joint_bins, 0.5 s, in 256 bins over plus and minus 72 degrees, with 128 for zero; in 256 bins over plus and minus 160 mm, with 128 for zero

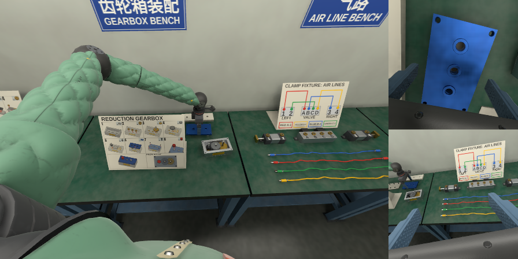R joints -14 46 68 135 -81 92 -10, 421 -583 1372, 77 40 -50, 46 -89 1, 110. L joints 89 33 -123 88 -90 56 -19, 815 185 868, 0 -1 -100, -96 -28 0, 110. Torso joints 836. Base. Head 16 47. Camera 138 18 1595, 65 19 -74, 28 -96 0

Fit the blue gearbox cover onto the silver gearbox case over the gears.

128 128 128 128 128 128 128 255 126 127 128 126 127 127 128 255 128 128 128 128 128 128
